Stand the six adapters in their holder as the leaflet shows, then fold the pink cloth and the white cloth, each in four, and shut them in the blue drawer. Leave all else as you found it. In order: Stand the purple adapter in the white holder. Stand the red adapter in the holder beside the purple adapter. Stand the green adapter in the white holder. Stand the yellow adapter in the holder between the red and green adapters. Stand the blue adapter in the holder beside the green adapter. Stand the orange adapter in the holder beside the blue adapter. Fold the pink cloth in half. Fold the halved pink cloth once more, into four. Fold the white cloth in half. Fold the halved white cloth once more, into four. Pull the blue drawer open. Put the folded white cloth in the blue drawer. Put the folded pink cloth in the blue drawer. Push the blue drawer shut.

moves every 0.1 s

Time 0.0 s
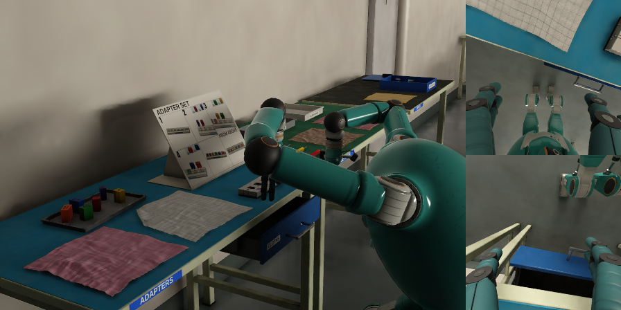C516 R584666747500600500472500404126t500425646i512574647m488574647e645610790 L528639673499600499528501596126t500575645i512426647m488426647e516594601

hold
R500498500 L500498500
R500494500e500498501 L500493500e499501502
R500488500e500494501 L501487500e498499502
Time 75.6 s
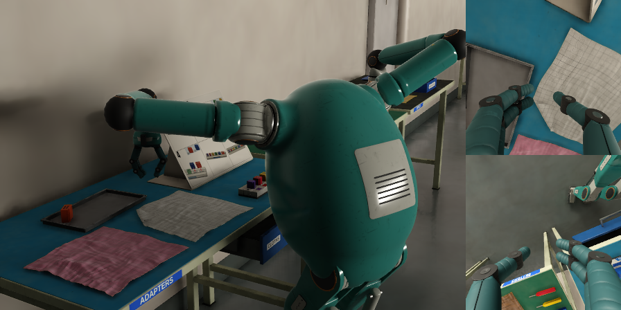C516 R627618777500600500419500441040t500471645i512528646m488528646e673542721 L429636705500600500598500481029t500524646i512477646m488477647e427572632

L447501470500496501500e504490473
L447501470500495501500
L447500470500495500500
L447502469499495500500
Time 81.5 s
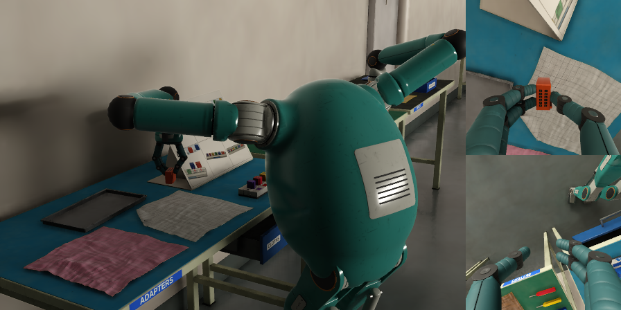C516 R627618777500600500419501441040t500471645i512528646m488528646e673542721 L451636716499600500597501474018t500518645i512482646m488483646e427575645

L553500532501505499500e509504549
L553500533501504500500
L552501533500504500500
L552499533500505499500
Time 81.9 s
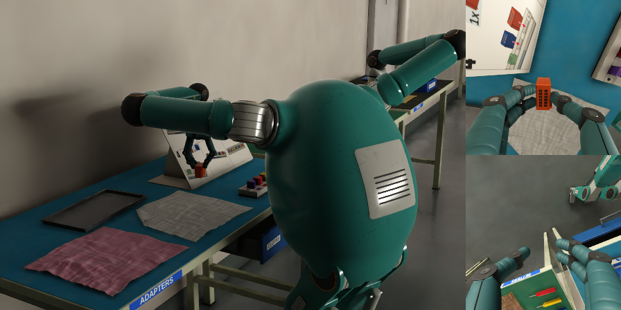C516 R627618777500600500419501441040t500471645i512528646m488528646e673542720 L474636730499600500595501468018t500518645i512482646m488483646e433577668

L552499534500505499500
L551499534501505500500
L551498535501505500500
L551498535501505500500
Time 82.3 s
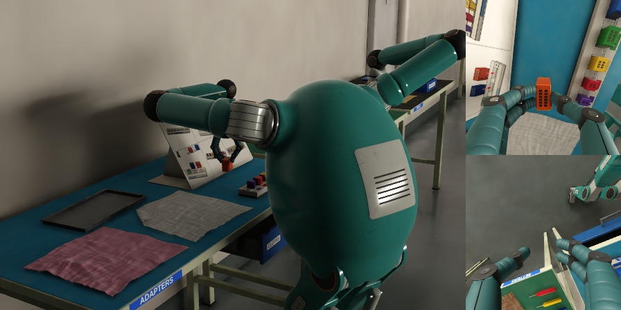C516 R627618777501600500419501441040t500471645i512528646m488528646e673542720 L496635745499600500592501460018t500518645i512482646m488483646e446579689

L550498535501505500500
L550498535501505500500
L550499535501505500500
L551501535501504500500
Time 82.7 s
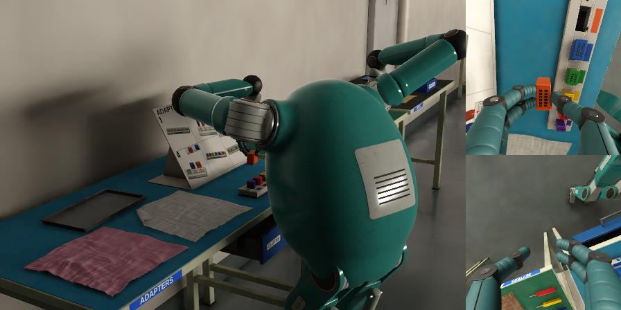C516 R627618777501600500419501441040t500471645i512528646m488528646e673542720 L518635760499600501589501454018t500518645i512482646m488483646e466579706

L551505535501505500500
L549509534501505500500
L544515531501505500500
L538518526501504500500
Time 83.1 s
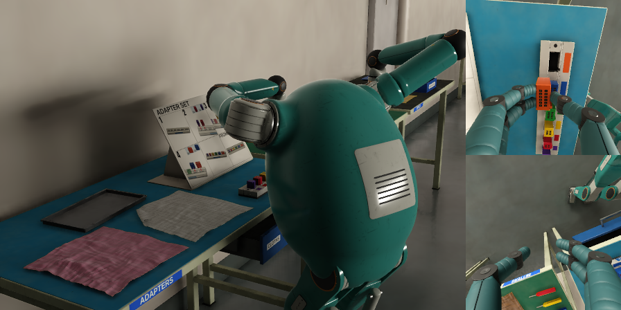C516 R627618777501600500419501441040t500471645i512528646m488528646e673542721 L539639775499600500585501448018t500518645i512482646m488483646e493580716

L528516520501503500500
L518513513501502500500
L508507507
hold
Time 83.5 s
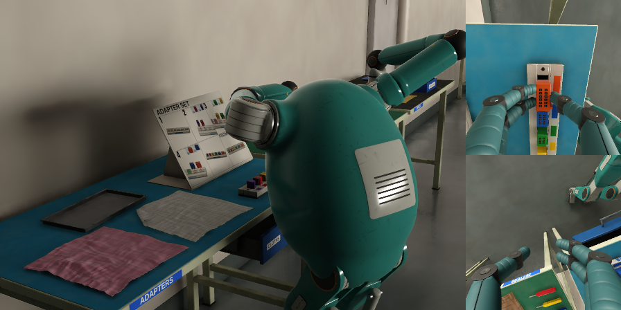C516 R627618777500600500419501441040t500471645i512528646m488528646e673542721 L548644781499600501583501445018t500517645i512482646m488483646e508583718

hold
hold
hold
L499500501504500497500
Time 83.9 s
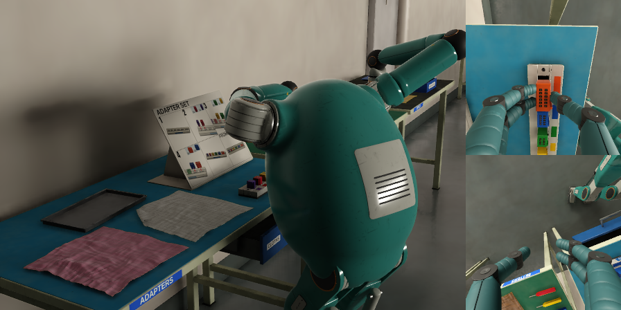C516 R627618777500600500419500441040t500471645i512528646m488528646e673542720 L548644781499600501583502445018t500517645i512482646m488483646e508583718

L499499500507500495500
L498498499508500494500
L499499500507500494500
L499499500504500496500
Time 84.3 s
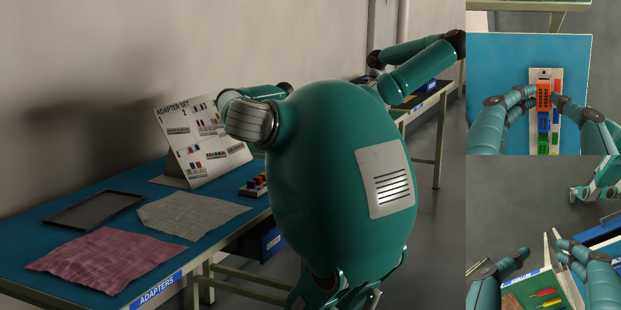C516 R627618777500600500419500441040t500471645i512528646m488528646e673542720 L548643781507599512583501445018t500517645i512482646m488483646e496584717

L500500500
hold
hold
hold
L500502499
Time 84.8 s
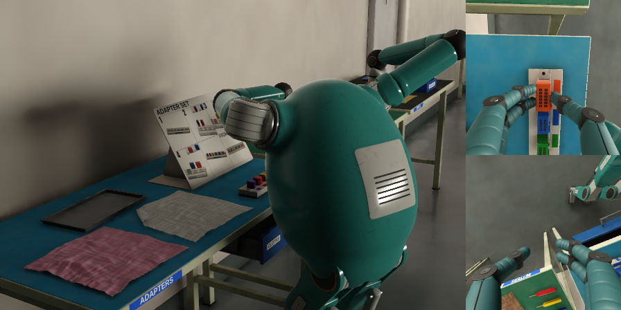C516 R627618777500600500419501441040t500471645i512528646m488528646e673542720 L548643781508599513583500445018t500517645i512482646m488483646e495584717

L501505499
L500506500500500501500
L500505500
L500504500
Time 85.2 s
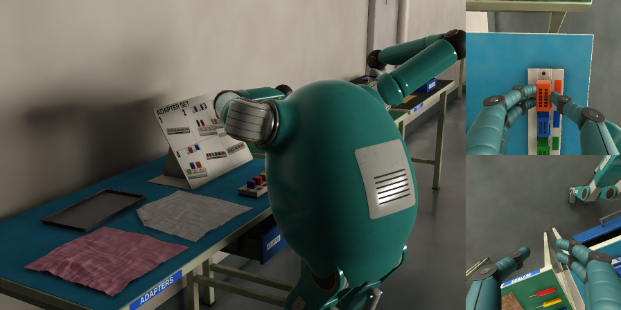C516 R627618777500600500419501441040t500471645i512528646m488528646e673542720 L548646781507599513583501445018t500517645i512482646m488483646e495585717

L501504499
L500506499
L500508500
L500509500
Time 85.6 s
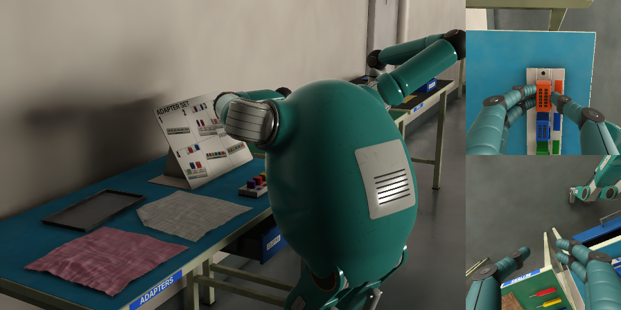C516 R627618777500600500419501441040t500471645i512528646m488528646e673542720 L548648781507599513583501445018t500517645i512482646m488483646e495586716

L500508500
L500505500
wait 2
Lt500496499i500503499m500504499
Lt500501500i500501500m500501500
Lt500502500i500499500m500498500
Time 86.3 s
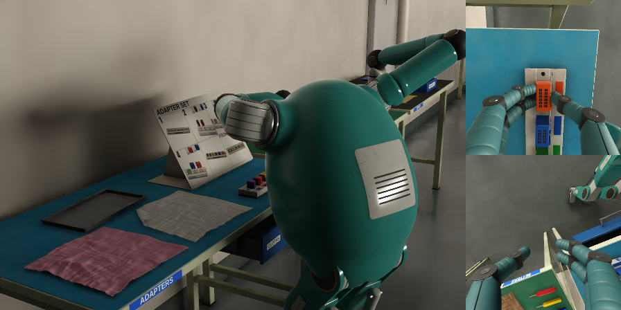C516 R627618777500600500419501441040t500471645i512528646m488528646e673542720 L548650781508599513583501445019t500519645i512482646m488483647e495588716

Lt500503500i500497500m500497500
Lt500503500i500496500m500496500
Lt500505500i500494500m500494500
Lt500505500i500496500
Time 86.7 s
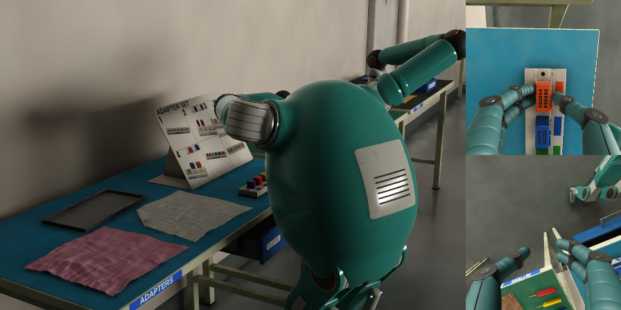C516 R627618777500600500419500441040t500471645i512528646m488528646e673542720 L548650781507599513583501445029t500523645i512477646m488478647e495588716

hold
hold
Lm500499500
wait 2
R496500499500499500500t500502500i500499500m500499500 L500495500i500499501
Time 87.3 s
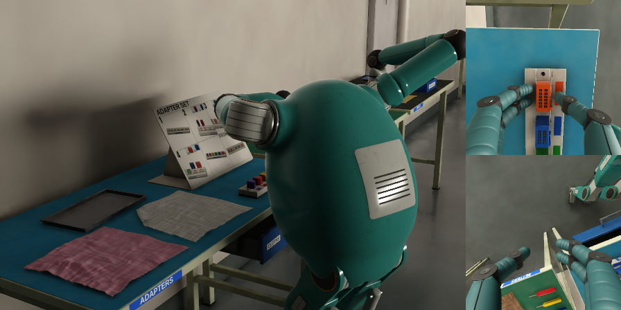C516 R627618777500600500419501441040t500471645i512528646m488528646e673542720 L548650781507599513583501445033t500526645i512476646m488475647e495588716

R488500496499496500500t500508498i500494499m500494499 L500486500
R476501492499492500500t500503500i500498500m500498500 L496478497500498500500t500501500
R464502489499489499500t500508498i500493499m500493499 L489474491499493500500
R455502486498486499500t500498501i500501501m500501501 L479474482499485500500
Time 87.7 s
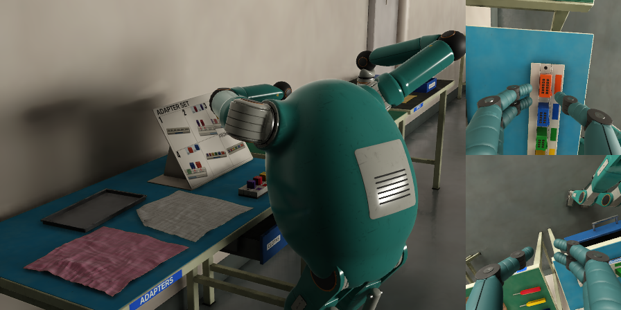C516 R614618773501600499427500431028t500478644i512523646m488523646e672543727 L545641778506599513587501451034t500526645i512475647m488475647e492583716

R449502484497484500500 L467477472499477500500
R447502482497484500500 L459484464498471500500
R447502482498484500500i500501500m500501500 L456490461497469500500
R447502481499483501500 L455493461497468500500
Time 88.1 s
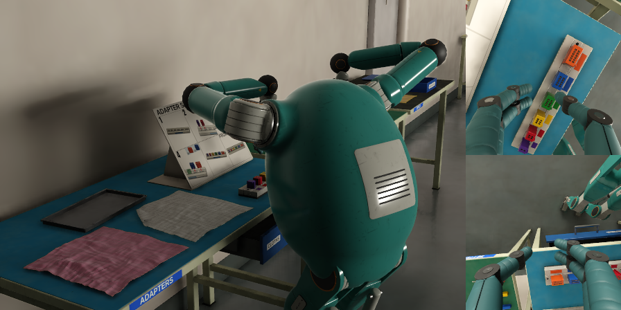C516 R591619765502600496447498416034t500474645i512525647m488525647e664552750 L527634763500599513600501492034t500526645i512475647m488475647e471578709

R447502481499483501500 L454495461497468500500
R447503479499483501500e448532557 L453496460497468499500
R447504478500483502500 L454496460497468499500
R447504477500483502500 L454497460497467499500
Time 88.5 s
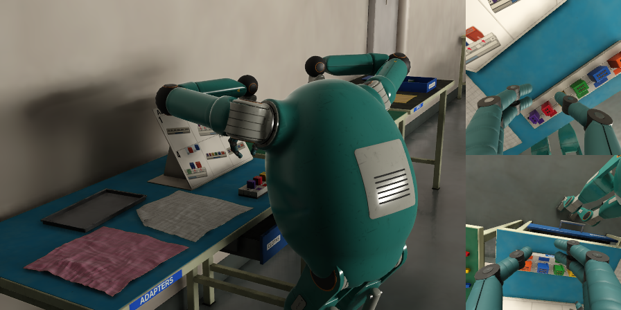C516 R568621756502600496470496405034t500474645i512525647m488525647e642565774 L507632745496599509592500539035t500527645i512475647m488475647e453576696

R448504476500484501500 L454497460497468499500
R448503476501483501500 L453497460498468499500e467493456
R448504475501483502500 L454497461498468499500
R448504475500483502500 L454497461498468499500
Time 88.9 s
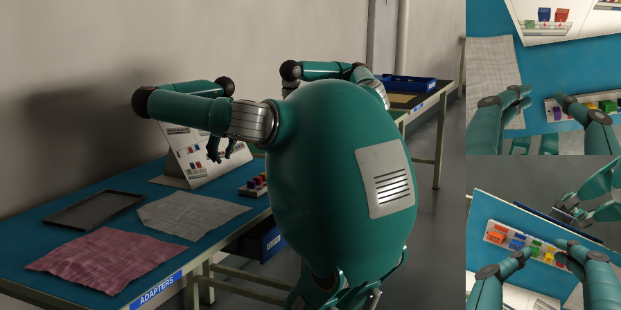C516 R545622746501600497494497400034t500474645i512525647m488525647e611574785 L487631728495600505563500578035t500527645i512475647m488475647e437574676

R448504475500483501500 L454496460498468499500
R448504475501483501500 L454496460498468498500
R448504475501484501500e439502488 L454497460499468498500
R448503475500484502500 L454497460499468499500
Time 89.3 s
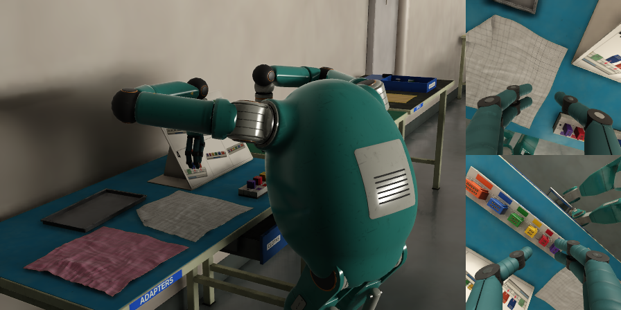C516 R522624735502600498519498402034t500474645i512525647m488525647e582577783 L467629710496600501519500598035t500527645i512475647m488475647e429571651

R448503476500483502500 L453496460499468499500e497485438
R448504476501483501500 L453496461500468498500
R448504475501483501500 L453496460500468498500
R450503476501484501500 L455497461500470499500
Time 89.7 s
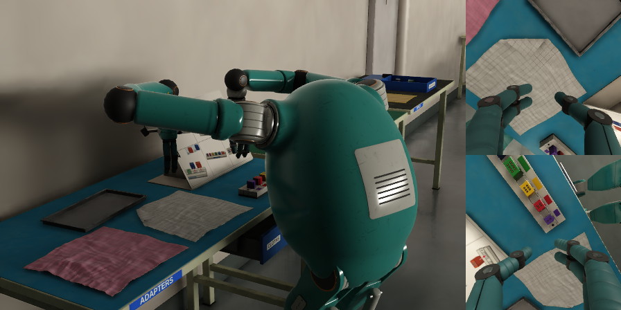C516 R499626724501600499544499410034t500474645i512525647m488525647e558578772 L447628693499600500471500596035t500527645i512475647m488475647e429565624

R455503479500486501500 L458497464500472499500
R464503483500489501500 L466497471500477499500
R475502489500492501500 L477498480500484500500
R486501494500495501500 L487499489500491500500
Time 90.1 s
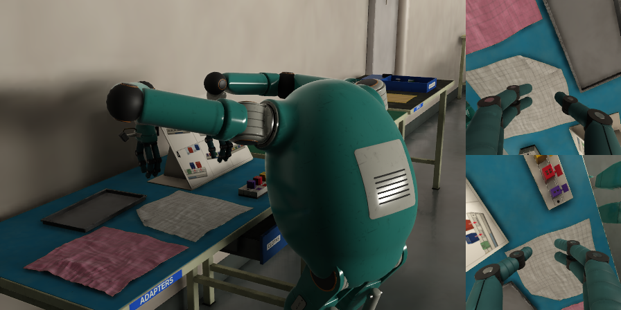C516 R485627718501600500557499418034t500474645i512525647m488525647e545578761 L434627682500600500444500583035t500527645i512475647m488475647e434561608

R494500498
L499500499
R500500500500500501500
L500500500
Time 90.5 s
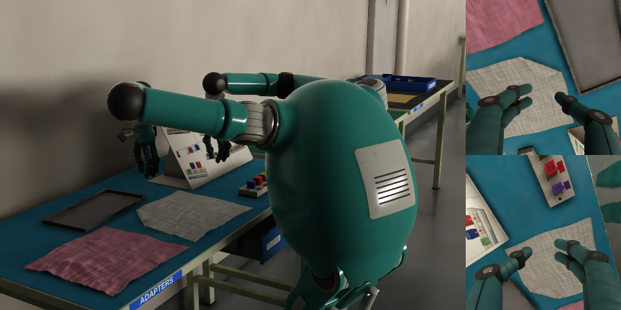C516 R484627718500600500558500418034t500474645i512525647m488525647e544578760 L433627681500600500442500582035t500527645i512475647m488475647e435560607

hold
B499501501
B498504505
B496509510
B493515515
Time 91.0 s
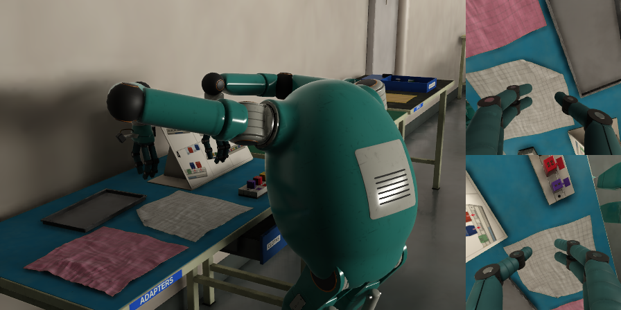C516 R482627715500600500559500419034t500474645i512525647m488525647e542578758 L432627678500600500441500581035t500527645i512475647m488475647e435560604

B491520519
B489524524
B487527528
B485530531
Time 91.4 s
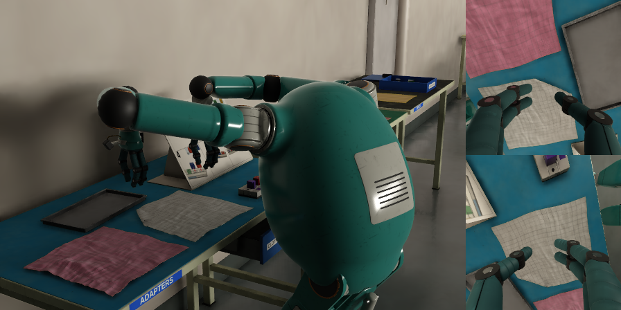C516 R473627699500600500564500424034t500474645i512525647m488525647e530578747 L425627659500600500436500577035t500527645i512475647m488475647e434560585

B484533533
B483535535
B483536536
B483536537
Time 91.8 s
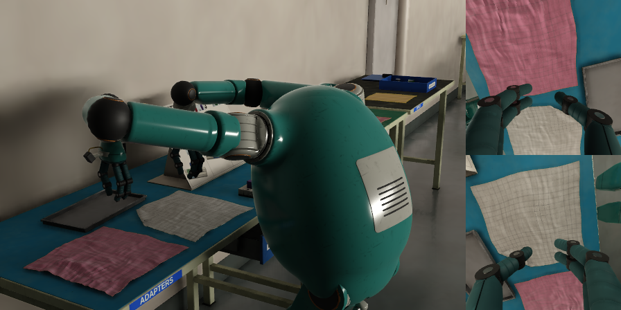C516 R461627674500600500572500431034t500474645i512525647m488525647e513578728 L418627629500600500428500570035t500527645i512475647m488475647e434560557

B483535537
B483535536
B483534534
B485531531
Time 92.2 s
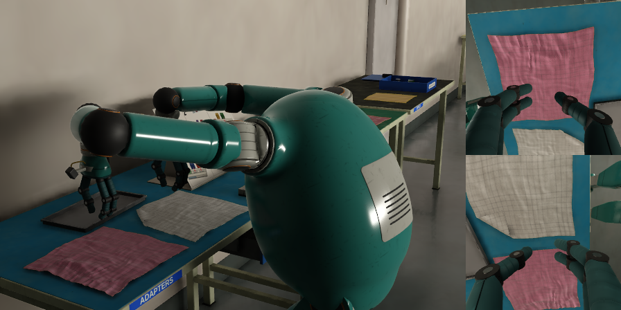C516 R452627648500600500579500439034t500474645i512525647m488525647e497578706 L414627598500600500421500561035t500527645i512475647m488475647e438560528

B487527528
B489524525
B490520521
B492516516
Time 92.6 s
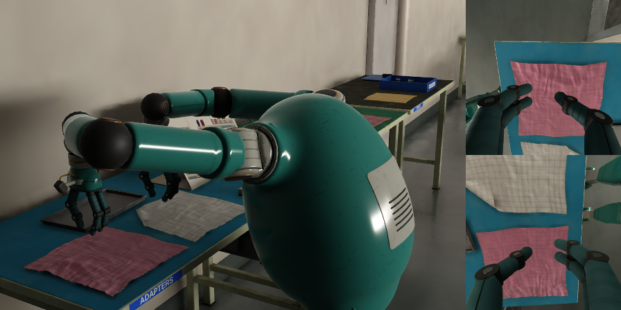C516 R448627628500600500584500445034t500474645i512525647m488525647e488578690 L413627576500600500417500555035t500527645i512475647m488475647e443560508

B495511511
B498506506
hold
hold
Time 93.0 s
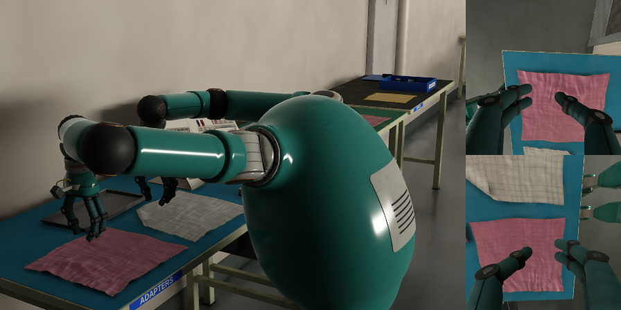C516 R446627623500600500585500447034t500474645i512525647m488525647e486578685 L414627570500600500415500553035t500527645i512475647m488475647e444560502

hold
hold
hold
hold
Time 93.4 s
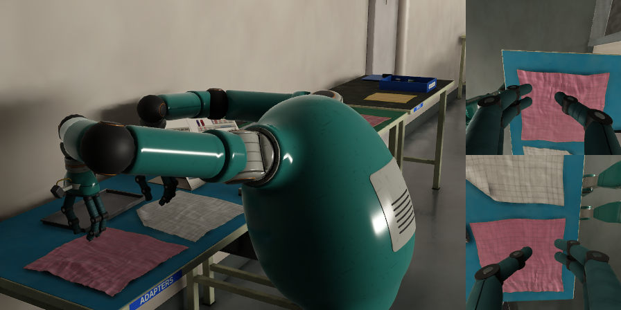C516 R447627623500600500585500447034t500474645i512525647m488525647e486578686 L414627570500600500415500553035t500527645i512475647m488475647e444560502

hold
R504508498 L505508498
R509518495500499500500 L512518496500499500500
R515531492 L519530494
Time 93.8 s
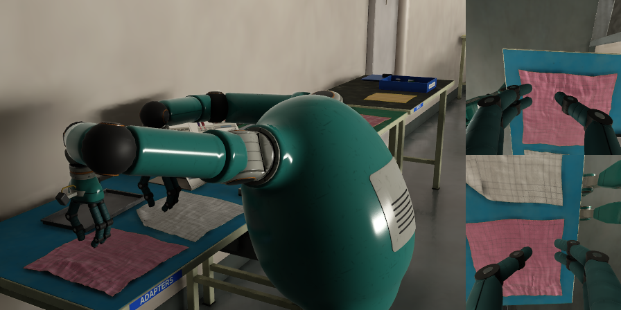C516 R449632621500600500585500448034t500474645i512525647m488525647e486580686 L417632569500600500415500553035t500527645i512475647m488475647e445560501

R520540490500499499500 L525539492499498499500
R522544489499498499500 L529544491499498499500
R520542490499498499500 L527543492500498499500
R514535493 L518536494
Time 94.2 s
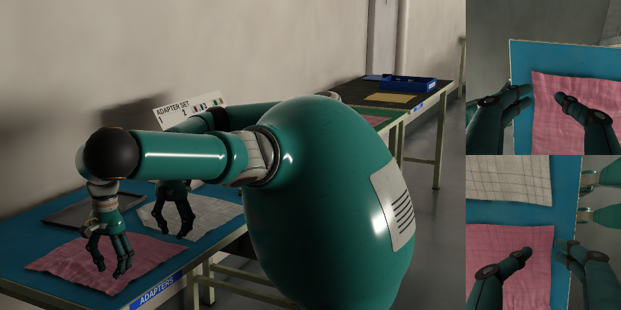C516 R458651617501600499587498450034t500474645i512525647m488525647e487592686 L428650565502600499413502550035t500527645i512475647m488475647e446562499

R506527497 L509528497
R501519499 L503520499
R500512500 L500513500
R500509500 L500509500
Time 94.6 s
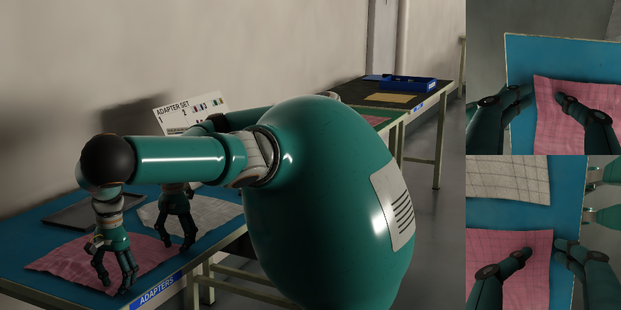C516 R459658617501600499587498450034t500474645i512525647m488525647e487597685 L429658565502600499413502550035t500527645i512475647m488475647e444566500

R500507500 L500507500
R500504500 L501505500
hold
Lt500501501m500499500
Rt500499500
hold
